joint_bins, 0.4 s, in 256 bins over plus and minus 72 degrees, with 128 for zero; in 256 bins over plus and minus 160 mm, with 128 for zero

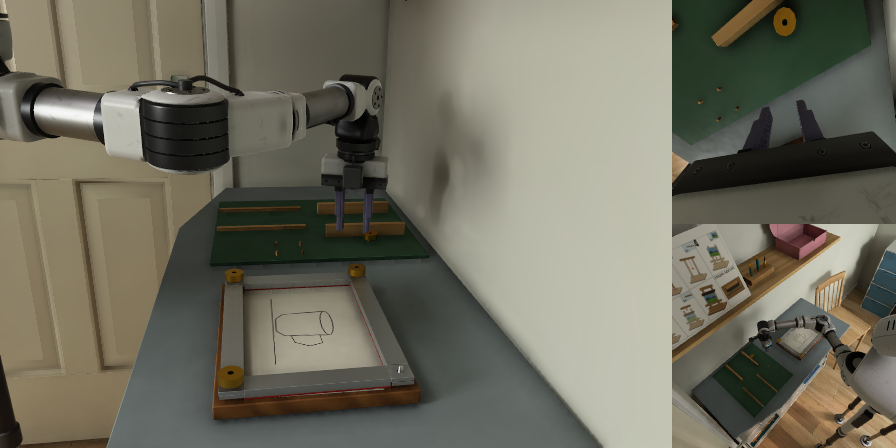R joints 37 88 -88 89 -92 92 -20, 796 73 73, 0 0 -100, 95 -31 0, 35. Torso joints 622. Base. Camera 611 -831 402, 16 93 -34, 99 -16 2

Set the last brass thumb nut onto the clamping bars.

105 129 127 104 128 127 97 82 128 128 128 128
